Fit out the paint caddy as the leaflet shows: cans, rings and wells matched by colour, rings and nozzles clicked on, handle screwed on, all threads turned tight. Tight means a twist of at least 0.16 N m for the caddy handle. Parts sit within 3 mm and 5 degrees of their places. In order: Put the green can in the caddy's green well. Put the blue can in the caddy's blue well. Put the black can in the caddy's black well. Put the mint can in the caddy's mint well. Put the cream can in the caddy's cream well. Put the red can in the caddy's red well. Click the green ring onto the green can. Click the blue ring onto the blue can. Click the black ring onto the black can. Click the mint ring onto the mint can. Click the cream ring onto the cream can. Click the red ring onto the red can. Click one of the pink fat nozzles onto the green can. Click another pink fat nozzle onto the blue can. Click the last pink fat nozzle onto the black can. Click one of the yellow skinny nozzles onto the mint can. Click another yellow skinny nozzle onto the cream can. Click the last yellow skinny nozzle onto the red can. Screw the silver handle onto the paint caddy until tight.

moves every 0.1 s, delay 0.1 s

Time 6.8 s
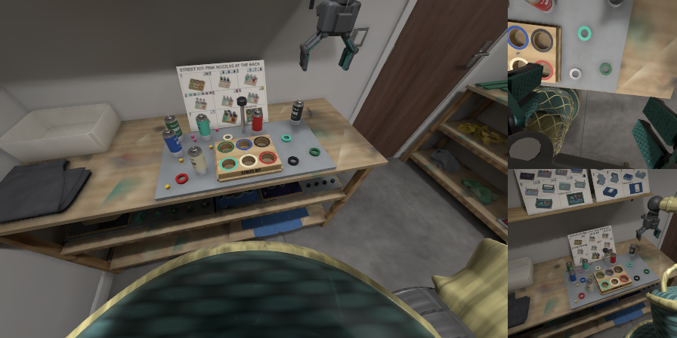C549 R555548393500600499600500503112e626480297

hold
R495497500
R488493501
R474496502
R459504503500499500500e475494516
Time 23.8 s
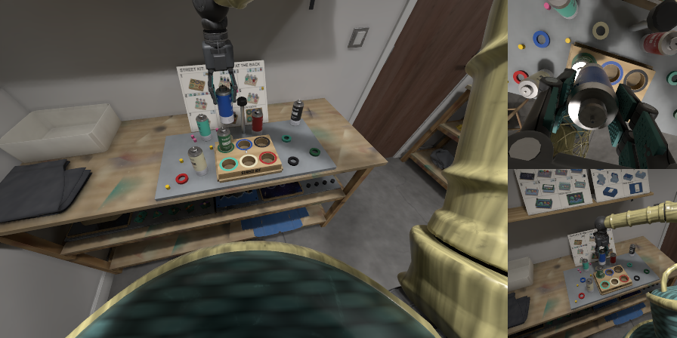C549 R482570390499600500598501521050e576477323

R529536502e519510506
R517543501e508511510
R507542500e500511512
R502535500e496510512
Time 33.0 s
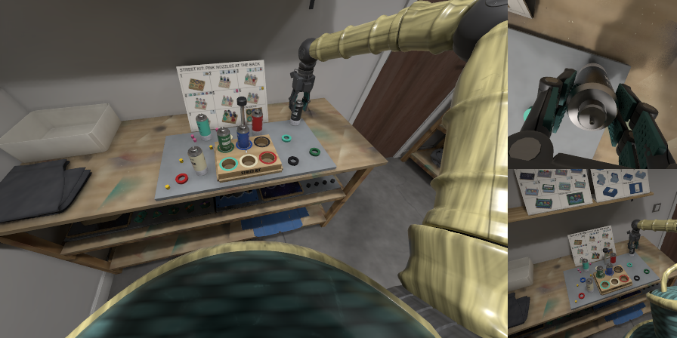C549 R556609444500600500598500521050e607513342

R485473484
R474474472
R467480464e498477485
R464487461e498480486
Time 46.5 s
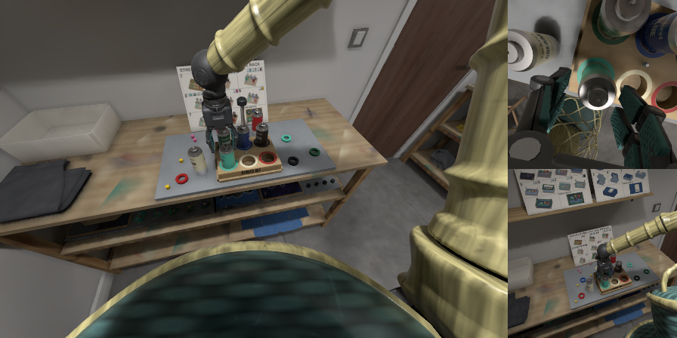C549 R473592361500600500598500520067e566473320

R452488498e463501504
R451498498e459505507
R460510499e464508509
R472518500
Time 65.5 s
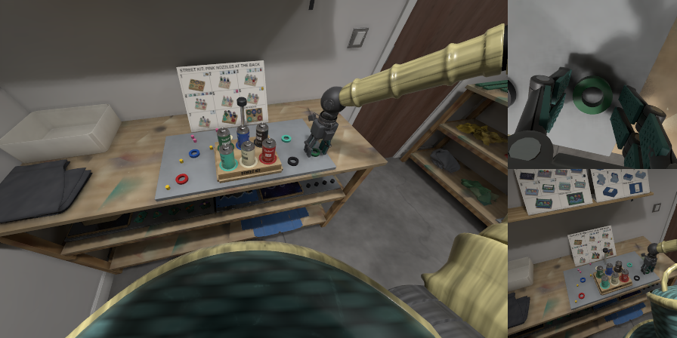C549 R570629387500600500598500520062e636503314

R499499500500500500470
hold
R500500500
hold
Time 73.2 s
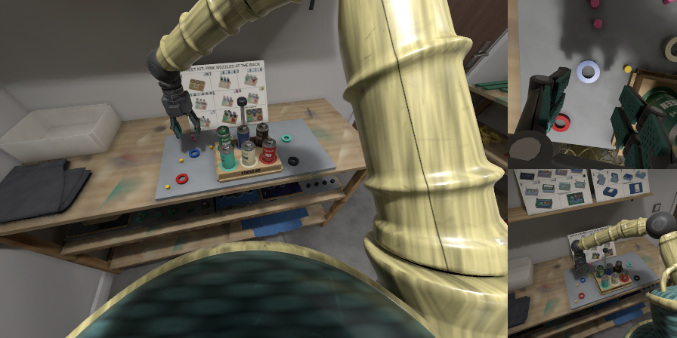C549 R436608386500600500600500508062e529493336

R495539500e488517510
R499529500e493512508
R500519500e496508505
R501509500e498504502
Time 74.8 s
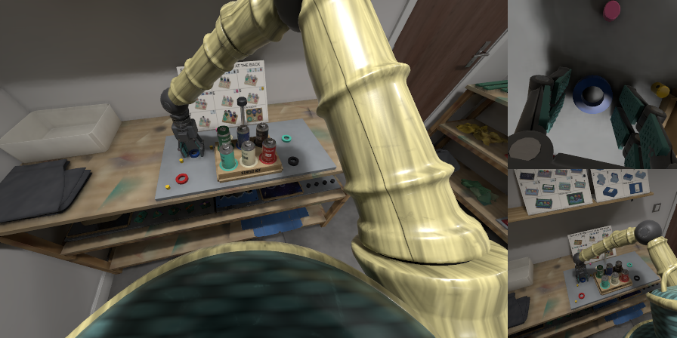C549 R436629386500600500600500507060e523502342

hold
hold
hold
hold
R500490500e504496499
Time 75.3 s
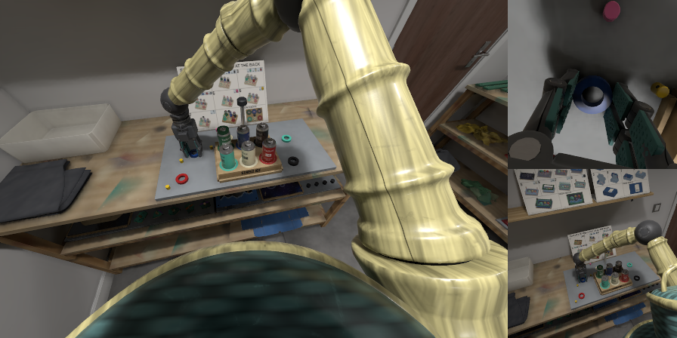C549 R436629386500600500600500507043e523502342

R500478500e508490496
R502463500e511483492
R504454500e514480489
R509449501e519478487
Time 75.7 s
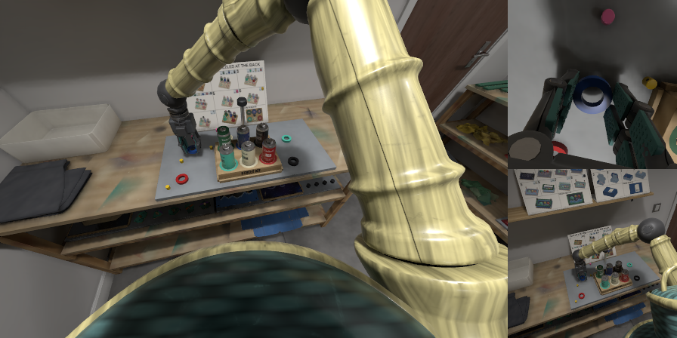C549 R436617386500600500600500508043e528496338

R515451503e523479488
R525455505500498500500e530480490
R533460506500497499500e536482491
R540467507500496499500
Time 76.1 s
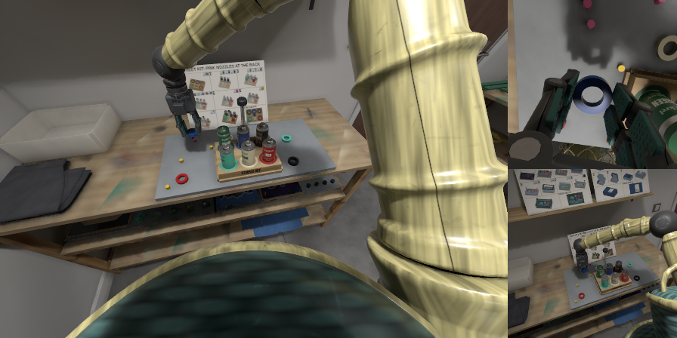C549 R445597387500600500600500509043e541486333

R546474509499496500500
R549481509499496500500e544491495
R551486510500497499500e543494495
R551493510500497499500e542497496
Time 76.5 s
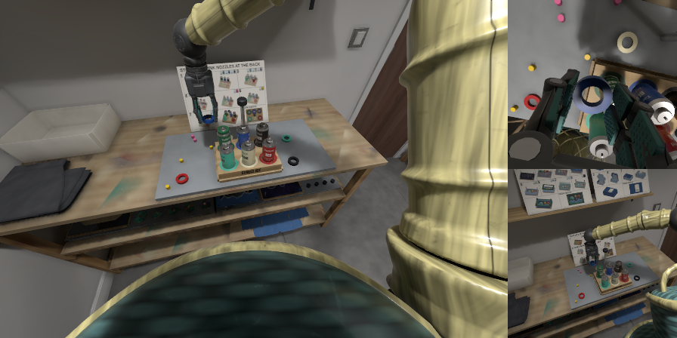C549 R465586391499600500599501515043e560482330

R550498509500496499500e540500496
R545502508500497499500e535501497
R537506507500498499500
R523509504
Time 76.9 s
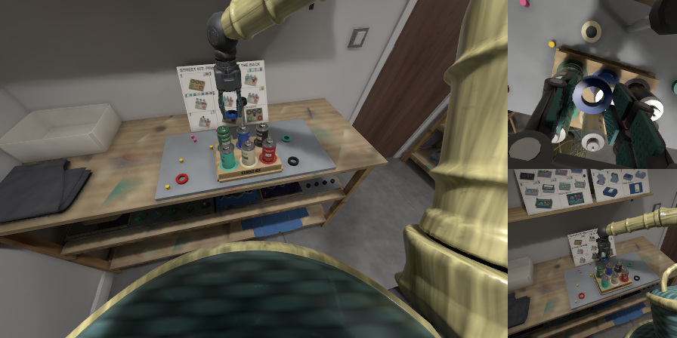C549 R485586395500600500598500520043e576482329

R511511502
hold
R500501500500500500500
hold
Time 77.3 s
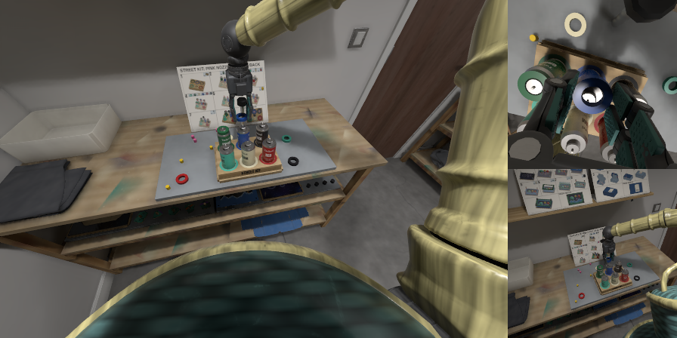C549 R490589396500600500598500521043e577483329

R500500500
R500501499
R501503493
R502505487
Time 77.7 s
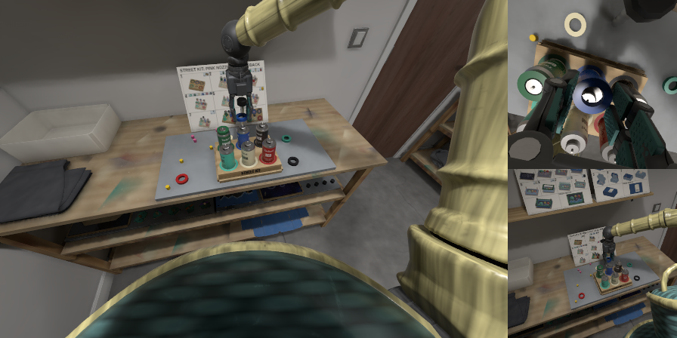C549 R490590395500600500598500521043e578483329

R503506486
R502507490
R501508494
R500507498
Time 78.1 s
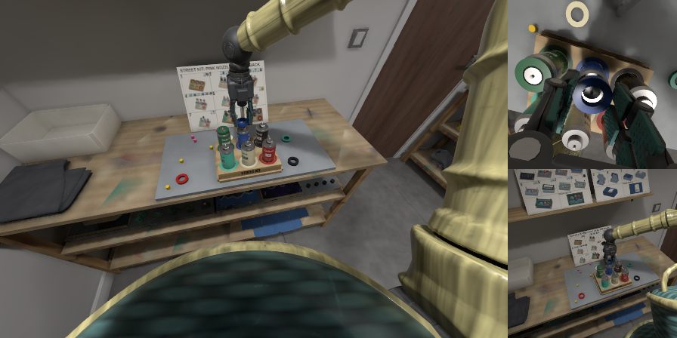C549 R491592390500600500598500521043e579481327

R500507499
R500507499e502505504
R500509500
R500510500
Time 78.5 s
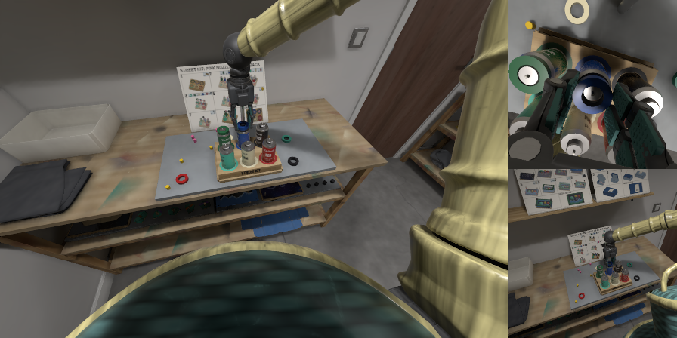C549 R491595390500600500598500521043e579483329

R499510500
R500510499
R500511499
R500510500
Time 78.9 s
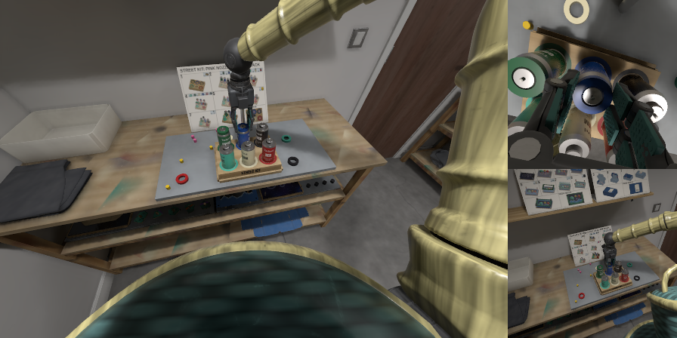C549 R491598390500600501598500521043e578483330

hold
hold
R500506499
R500502499
R500499500
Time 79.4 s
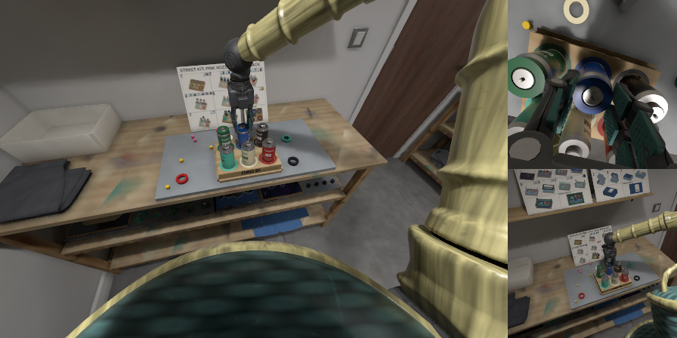C549 R491597390500600501598500521043e578483329

R500496500
hold
hold
R499498499
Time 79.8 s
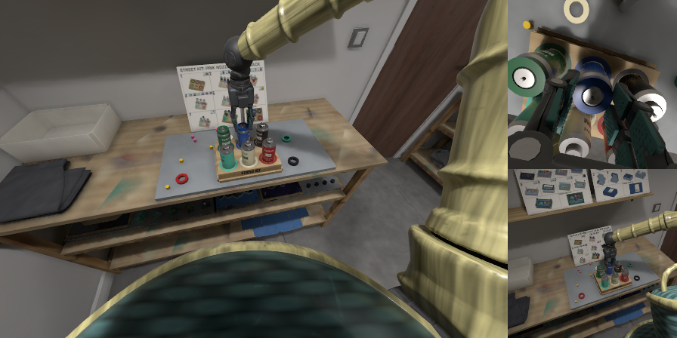C549 R491597390500600500598500521043e578483329

hold
hold
R500499500
hold
R500501500
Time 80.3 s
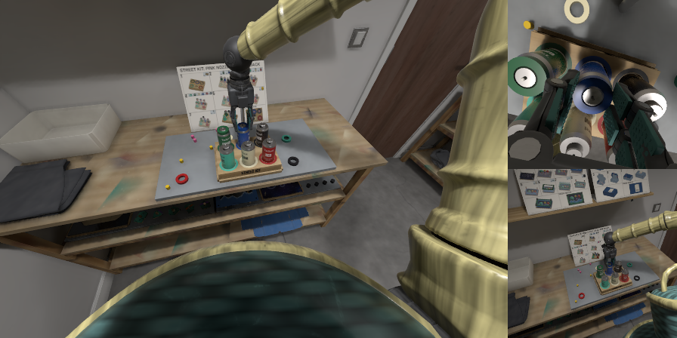C549 R491596390500600500598500521043e578483329

R500503500500500500513
hold
hold
hold
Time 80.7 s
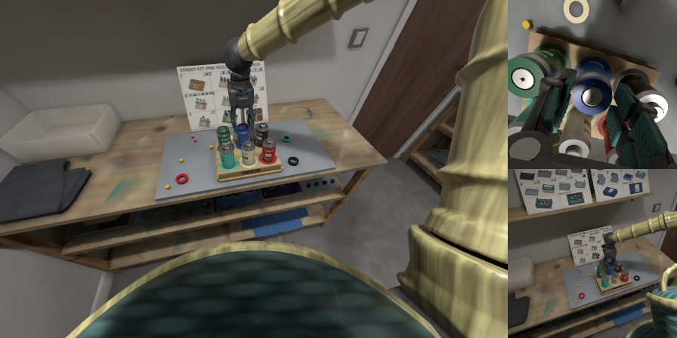C549 R491597390500600500598500521056e578483329

hold
hold
R500489499
R502478498e509495493
R513469495
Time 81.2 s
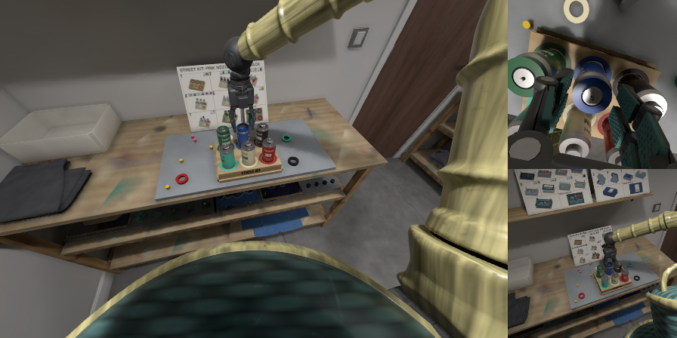C549 R491594390500600500598500521056e580482327

R526469492500500500506
R539480488
R547496485e542497479
R551507484e545503482
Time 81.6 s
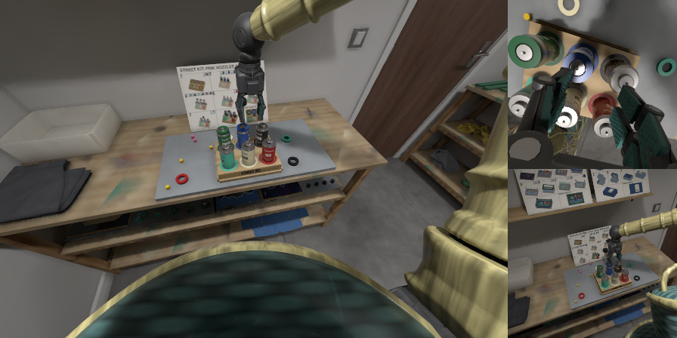C549 R504584386500600501598500521062e595478318

R552512484e543504481
R550515484e540505481
R549516484e538507482
R545524486e534510486
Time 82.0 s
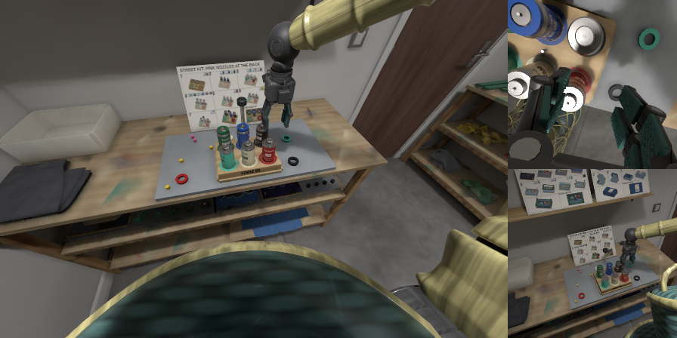C549 R526589379499600501598500521062e613480309

R540532487e528512492
R529541490e517513502
R519546494e506513511
R509545497e498513517
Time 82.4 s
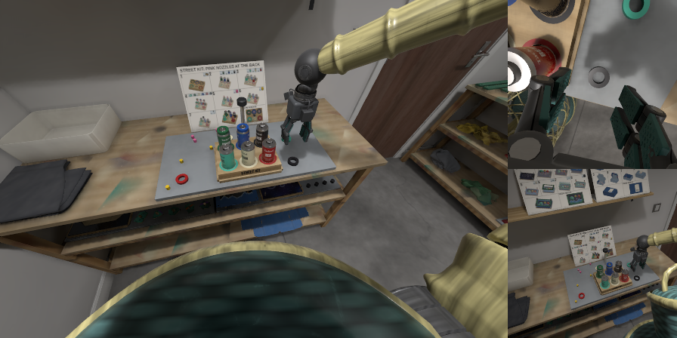C549 R542605374499600500598500521062e622486309

R503540498e493511518
R500528500e492508514
R500518500
R499508499
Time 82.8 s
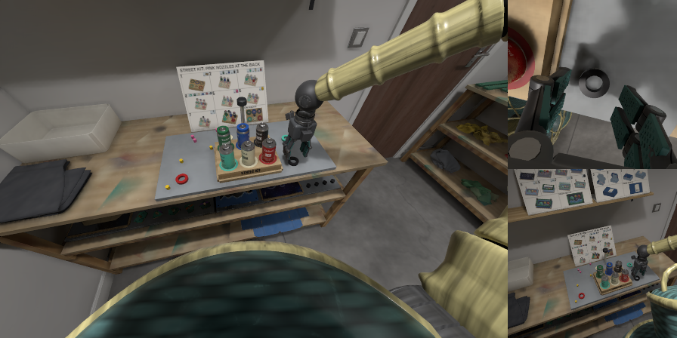C549 R544620373500600500598500520062e620490315

hold
R500500500
hold
R500501500
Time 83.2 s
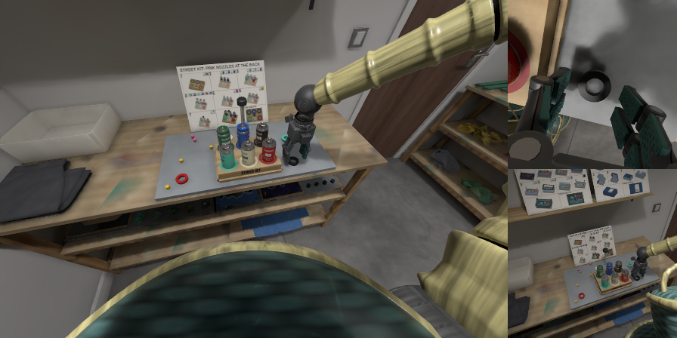C549 R544621373500600500598500520062e619490316

R501508501
R502516501
R501518501
R500514500
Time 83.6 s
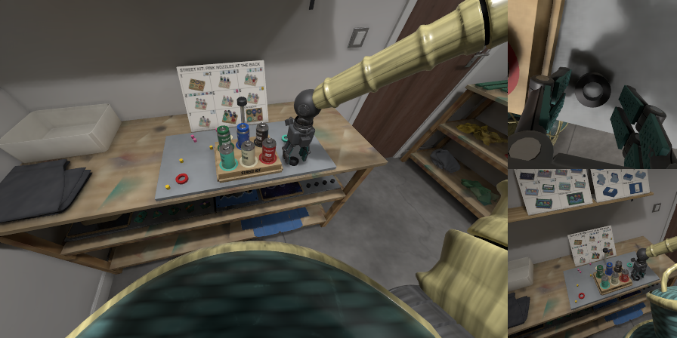C549 R544627374500600500598500520062e618491319

R499507500e500505505
hold
R500500500
hold
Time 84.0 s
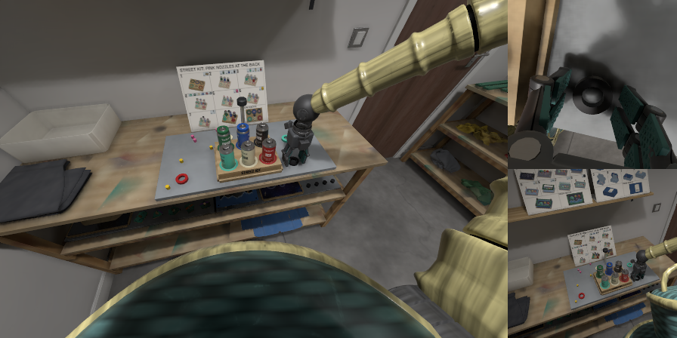C549 R544629374500600500598500520062e618493320

R500500499500500500470
hold
hold
R499499500
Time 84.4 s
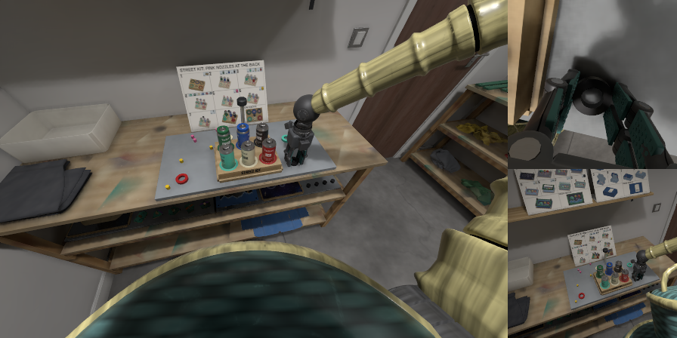C549 R544629374500600500598500520042e618493320

hold
hold
R500500500
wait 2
R500490500
R499478500
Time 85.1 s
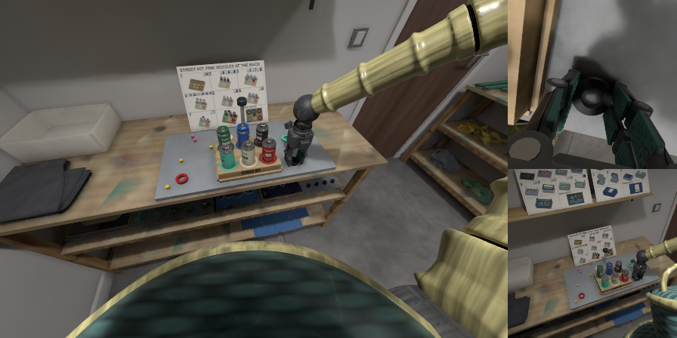C549 R544629374500600500598500520042e618492319

R497465501e508489484
R495456503e508489482
R491452507e502487484
R485453511e495488490
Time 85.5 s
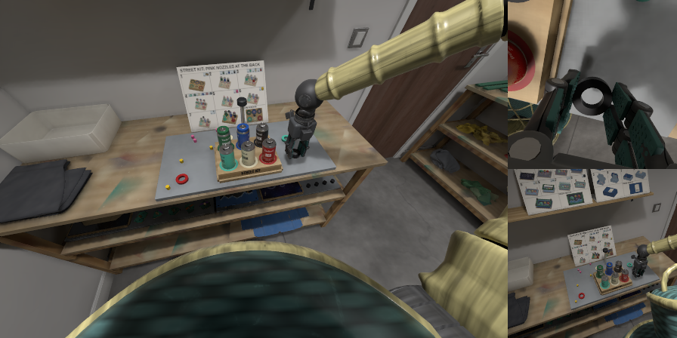C549 R543612375500600501598500520042e620487311

R478456516e486489498
R472461521e479491505
R468467525e474493512
R464473527e470495516
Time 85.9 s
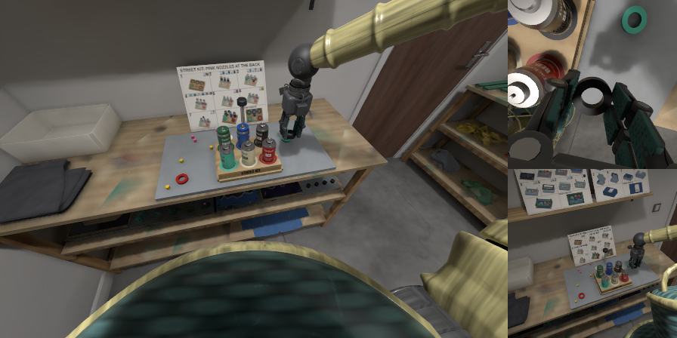C549 R533594382500600500598500521042e613483313

R462480528e466498520
R461487528e465501522
R465495526e468504522
R471501522e473506519
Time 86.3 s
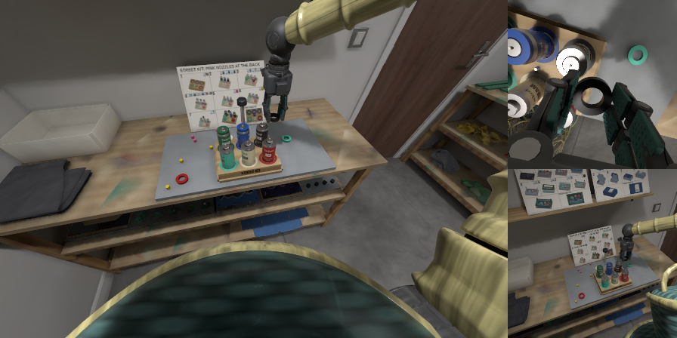C549 R517586394500600500598500521042e598483322

R481506514
R490509507
R497506503
hold
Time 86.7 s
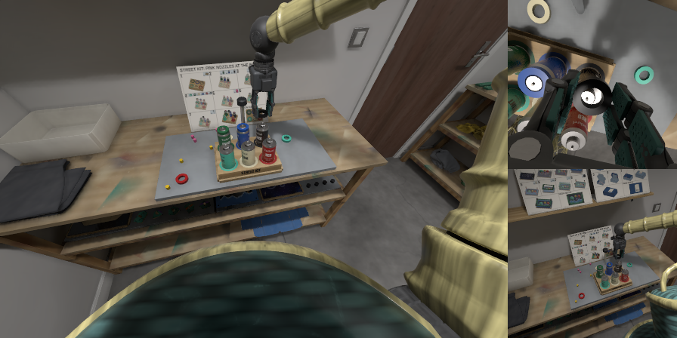C549 R510589400500600500598500521042e592485326

hold
R499500499
hold
hold
